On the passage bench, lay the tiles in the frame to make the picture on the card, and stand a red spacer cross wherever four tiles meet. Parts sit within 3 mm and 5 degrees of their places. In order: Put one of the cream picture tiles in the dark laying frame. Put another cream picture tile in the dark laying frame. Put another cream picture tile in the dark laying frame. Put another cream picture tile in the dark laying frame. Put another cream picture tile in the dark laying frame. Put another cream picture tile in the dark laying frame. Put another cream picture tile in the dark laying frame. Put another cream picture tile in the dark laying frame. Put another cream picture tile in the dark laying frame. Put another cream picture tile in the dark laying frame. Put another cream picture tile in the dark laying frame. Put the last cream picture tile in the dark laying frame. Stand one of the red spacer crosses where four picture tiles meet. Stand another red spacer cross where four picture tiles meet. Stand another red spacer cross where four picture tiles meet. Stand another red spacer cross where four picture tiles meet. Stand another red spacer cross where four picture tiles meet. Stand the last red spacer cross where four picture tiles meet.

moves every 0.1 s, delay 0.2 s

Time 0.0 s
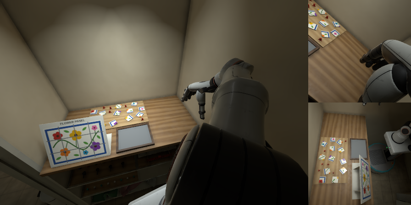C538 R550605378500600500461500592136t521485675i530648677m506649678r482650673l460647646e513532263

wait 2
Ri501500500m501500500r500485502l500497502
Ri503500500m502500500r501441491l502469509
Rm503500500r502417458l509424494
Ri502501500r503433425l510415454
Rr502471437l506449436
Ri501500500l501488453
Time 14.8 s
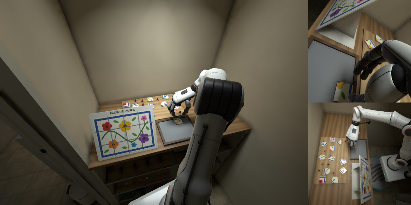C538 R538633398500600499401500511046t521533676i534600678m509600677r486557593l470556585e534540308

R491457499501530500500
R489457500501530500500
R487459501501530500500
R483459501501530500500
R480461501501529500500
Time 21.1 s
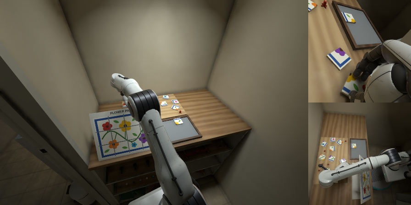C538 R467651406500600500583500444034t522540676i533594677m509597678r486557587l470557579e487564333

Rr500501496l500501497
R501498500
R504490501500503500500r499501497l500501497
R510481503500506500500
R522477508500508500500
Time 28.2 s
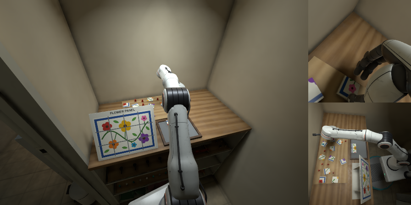C538 R543647458500600500597500524046t521533676i533600678m509600678r486557594l470556585e517567343

R499500499
hold
hold
hold
R500505500
R501511501500499500500
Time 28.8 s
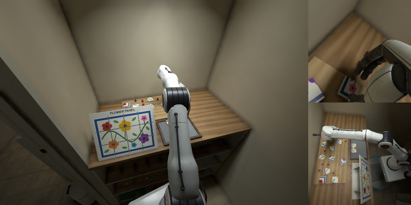C538 R543648458500600500597500524046t521533676i533600678m509600678r486557594l470556585e517567343

R501513500
R501509499
R500506499
R500503499
hold
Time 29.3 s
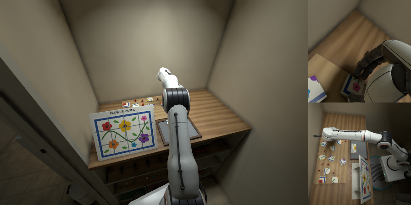C538 R543653459500600500597500525046t521533676i533600678m509600678r486557594l470556585e517568344

hold
R500499499t500502500i500498500m500498500
Rt500507500i500492500m500492500
Rt500511500i500488500m500488500
Rt500510500i500494500
Rt500498500i500495500m500500499
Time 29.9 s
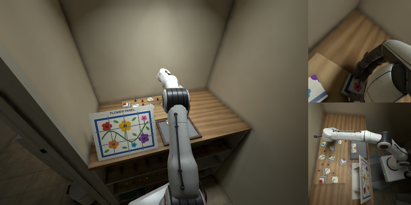C538 R543654459500600500597500525034t521538677i534592678m509594678r486557594l470556585e517568344

Rt500503498i500499499m500497498
Rt501507498i500498499m500496498r500500497l501500497
Rt501511498i499496499m500494499r500500496
Ri499496499m500494498r500500496l501501496
R500495499r500500496l501501496
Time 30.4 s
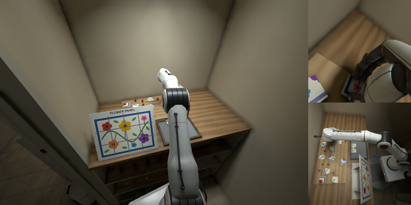C538 R543654459500600500597500525033t521537677i534590678m509594678r486557591l470556582e517568344

R500490499r500500496
R500490499r499500496l500501497
Rr499501496l500501497
hold
Rr500501496l500501497
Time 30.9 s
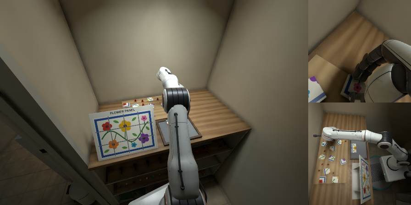C538 R543651459500600500597500525033t520537677i533590678m509594678r486557585l470558577e517568344

R500497498500501500500
R500490497500505500500r500501497l500501497
R501483493500511500500
R502478484500517500500r500502499
R504477474500521500500
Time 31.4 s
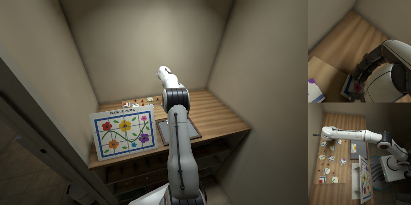C538 R543647458500600500599500516033t520537677i533589678m509594678r486558580l469559573e517568344

R506480465499524500500r499502499
R507486459499527500500
R507491456498528500500
R508494454498529500500
R509497454498529500500
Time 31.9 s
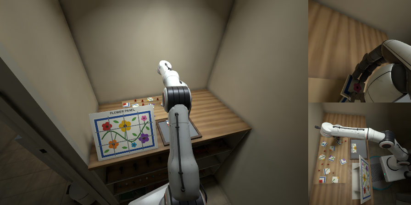C538 R546638439500600502595501470033t520537677i533589678m509594678r485560580l469559572e517563340

R509499454498529500500
R508502454498529501500
R508505454498529501500
R508508456497528500500
R507512459497528500500
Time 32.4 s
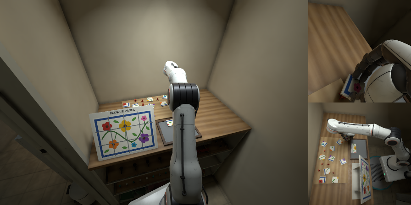C538 R551639415500600502566502425033t520537677i533589678m509594678r485560580l469559572e522556333

R506516467498525501500
R505516477499520501500
R502515487498515501500
R501511494498511500500
R500506497499506500500
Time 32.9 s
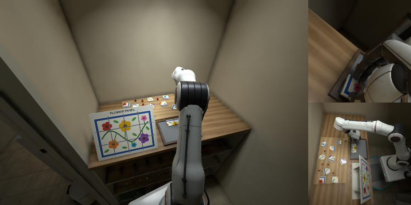C538 R554647401500600501529501404033t520537677i533589678m509594678r485560580l469559572e527554332

hold
hold
hold
R501500498
R501503496500501500500
R500505497
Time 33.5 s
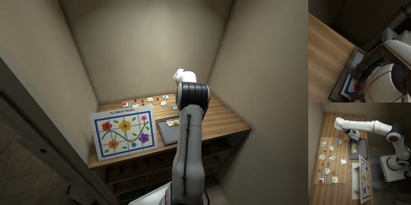C538 R554648400500600500524500403033t520537677i533589678m509594678r485560580l469559572e528555333

R500507498
R500505499
R500502499
R500499501
R500499503
